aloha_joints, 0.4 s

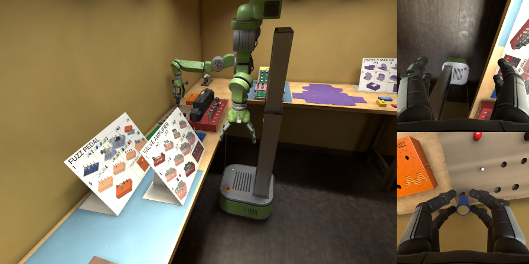R joints -12 20 41 35 140 118 70, 603 -89 107, 1 0 -100, 14 99 0, 23, tips 19 -19 147, 18 20 147, -18 22 148, -18 -22 147. L joints 96 -28 86 56 116 152 -153, 46 574 203, 0 0 -100, 99 12 0, 126, tips 18 74 147, 18 -74 147, -18 -74 147, -18 74 147. Torso joints 842. Base. Camera -44 1382 722, 28 -81 -51, -95 -30 -4
[1.671, -0.481, 1.496, 0.984, 2.033, 2.657, -2.665, 1.00, 0.018, 0.074, 0.147, 0.018, -0.074, 0.147, -0.018, -0.074, 0.147, -0.018, 0.074, 0.147, -0.205, 0.354, 0.712, 0.620, 2.442, 2.065, 1.220, 0.18, 0.019, -0.019, 0.147, 0.018, 0.020, 0.147, -0.018, 0.022, 0.148, -0.018, -0.022, 0.147, 0.842, 0.000, 0.000, 0.000]

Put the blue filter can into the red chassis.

[1.672, -0.476, 1.469, 1.000, 2.045, 2.643, -2.654, 1.00, 0.018, 0.074, 0.147, 0.018, -0.074, 0.147, -0.018, -0.074, 0.147, -0.018, 0.074, 0.147, -0.230, -0.129, 1.221, 0.813, 2.271, 2.364, 0.834, 0.19, 0.019, -0.020, 0.147, 0.018, 0.020, 0.147, -0.018, 0.016, 0.146, -0.018, -0.017, 0.147, 0.848, 0.000, 0.000, 0.000]
